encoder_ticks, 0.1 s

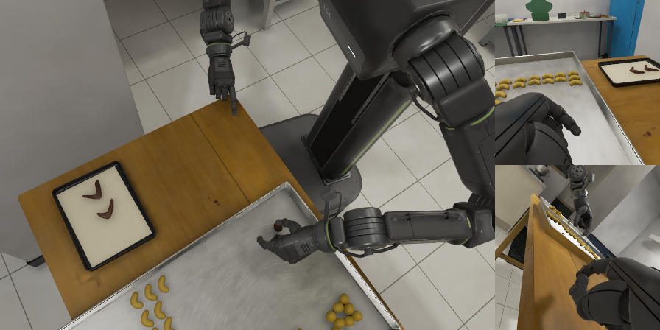R joints 54 59 -98 122 82 -8 -31, 349 -52 796, 10 42 -90, 22 87 43, 0, tips 28 65 79, 24 92 102, 4 33 54, -9 32 49, -19 31 46. L joints -38 51 25 130 57 -45 49, 391 313 856, 19 -58 -79, -94 -34 2, 27, tips 12 -12 105, 13 -66 105, 5 -36 62, -8 -34 55, -18 -33 50. Torso joints 683. Base. Camera 581 437 1610, -24 -34 -91, -92 37 11
2664,2722,935,3439,2979,1961,1690,0,28,65,79,24,92,102,4,33,54,-9,32,49,-19,31,46,1612,2628,2330,3529,2702,1540,2610,27,12,-12,105,13,-66,105,5,-36,62,-8,-34,55,-18,-33,50,683,0,0,2048

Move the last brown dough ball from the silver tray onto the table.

2664,2722,936,3439,2978,1961,1691,0,27,65,80,25,93,102,4,33,54,-9,32,49,-18,31,45,1603,2626,2338,3529,2707,1541,2606,26,12,-11,105,13,-66,105,5,-36,62,-8,-34,55,-18,-33,50,683,0,0,2048
